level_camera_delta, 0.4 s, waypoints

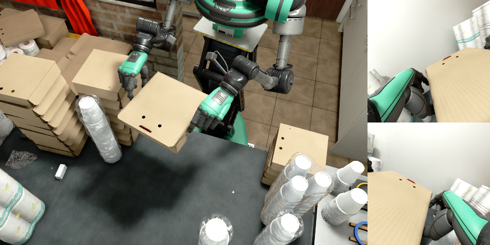R -165 739 606, 0 89 -45, -48 -39 -78, 33, tips 15 14 124, 15 80 125, 6 44 74, -10 40 66, -21 39 59. L 27 741 488, -41 89 -19, 49 39 78, 33, tips 15 -14 124, 15 -80 126, 6 -44 74, -10 -40 66, -22 -39 60. Base. Camera 1192, -1 83 55, 100 2 0

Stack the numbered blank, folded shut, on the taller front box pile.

R502500500500499500499t504500500i500499501m500500500r500500500l500500500 L498499501501499501499t507498501i500499500m500500500r500500499l501500500 B499499492
